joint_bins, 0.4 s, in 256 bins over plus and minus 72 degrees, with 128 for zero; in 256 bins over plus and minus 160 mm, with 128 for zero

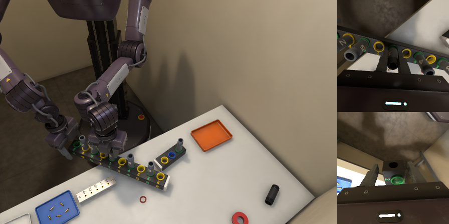R joints 62 14 -81 62 -65 -18 58, 550 -2 31, 9 23 -97, -94 34 0, 66. L joints 39 -4 -23 57 67 -103 -56, 597 150 88, 0 0 -100, 17 98 0, 20. Torso joints 817. Camera 1006 301 820, -64 5 -77, -1 100 7

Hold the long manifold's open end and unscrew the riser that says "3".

128 128 128 128 128 128 128 127 126 124 133 125 126 135 128 0 128
